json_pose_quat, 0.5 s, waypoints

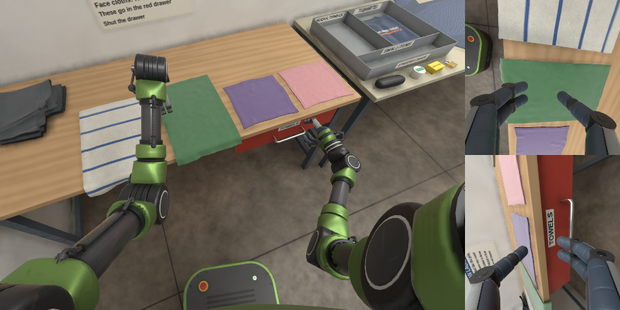R 649 -411 830, 83 21 -51, -49 -13 -86, 46, tips 0 -32 146, 12 31 147, -12 31 146. L 716 155 997, 13 4 -99, 96 24 14, 45, tips 0 32 145, 12 -31 146, -12 -30 147. Base. Head -8 58. Camera 103 -11 1582, 52 -7 -85, -14 -99 0
{"right": {"position": [0.649, -0.411, 0.830], "rotation": [0.391, -0.687, 0.532, -0.305], "gripper": 0.046, "thumb": [0.000, -0.032, 0.146], "index": [0.012, 0.031, 0.147], "middle": [-0.012, 0.031, 0.146]}, "left": {"position": [0.716, 0.155, 0.997], "rotation": [0.041, 0.612, 0.788, 0.054], "gripper": 0.045, "thumb": [0.000, 0.032, 0.145], "index": [0.012, -0.031, 0.146], "middle": [-0.012, -0.030, 0.147]}, "base": [0.000, 0.000, 0.000], "head": [-0.140, 1.012]}

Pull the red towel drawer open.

{"right": {"position": [0.649, -0.411, 0.724], "thumb": [0.000, -0.031, 0.145]}, "left": {"position": [0.716, 0.155, 0.890], "gripper": 0.046, "thumb": [0.000, 0.031, 0.146], "middle": [-0.012, -0.031, 0.147]}}
